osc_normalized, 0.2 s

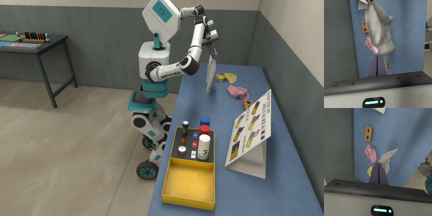R 438 -128 341, 42 19 -89, -91 4 -42, 2. L 448 83 342, 41 -23 -88, -90 4 -43, 2. Base. Camera 187 -1520 888, -6 82 -57, 100 6 -1

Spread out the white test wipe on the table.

[0.000, 0.000, 0.000, 0.000, 0.000, 0.000, 1.00, 0.000, 0.000, 0.000, 0.000, 0.000, 0.000, 0.96, 0.000, 0.000, 0.000]
